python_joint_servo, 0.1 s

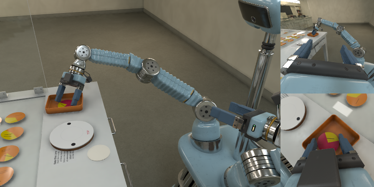R joints 20 46 46 35 -22 78 -48, 717 -256 805, 44 52 -73, 76 -65 0, 75. L joints -14 -45 -17 125 50 70 85, 252 190 962, 42 -91 -7, -88 -39 -26, 94. Torso joints 236. Camera 648 687 1362, -23 -83 -51, -96 27 -1
right.servo_j([0.350, 0.809, 0.801, 0.619, -0.376, 1.354, -0.843])
right.gripper.move(0.075)
left.servo_j([-0.239, -0.793, -0.304, 2.184, 0.873, 1.215, 1.484])
left.gripper.move(0.094)
torso.move(0.236)

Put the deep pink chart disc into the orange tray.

right.servo_j([0.348, 0.812, 0.801, 0.612, -0.376, 1.357, -0.845])
right.gripper.move(0.072)
